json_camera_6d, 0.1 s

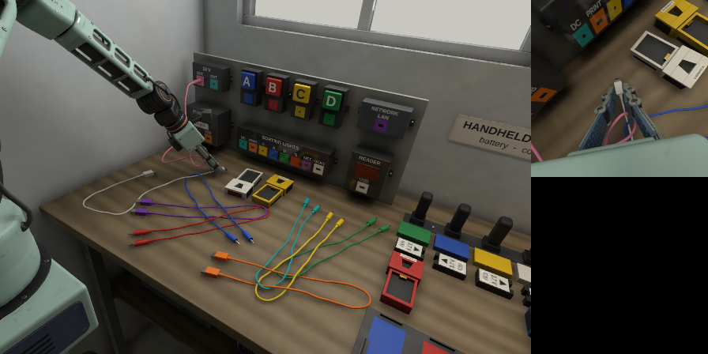R -156 -33 968, 43 59 68, 49 49 -73, 16. Base. Camera 1307, 8 -85 -52
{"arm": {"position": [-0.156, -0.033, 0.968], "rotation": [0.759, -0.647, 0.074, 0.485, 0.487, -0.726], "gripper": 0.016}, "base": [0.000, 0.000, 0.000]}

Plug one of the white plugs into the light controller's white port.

{"arm": {"position": [-0.158, -0.034, 0.965], "rotation": [0.759, -0.647, 0.073, 0.486, 0.488, -0.725], "gripper": 0.000}, "base": [0.000, 0.000, 0.000]}
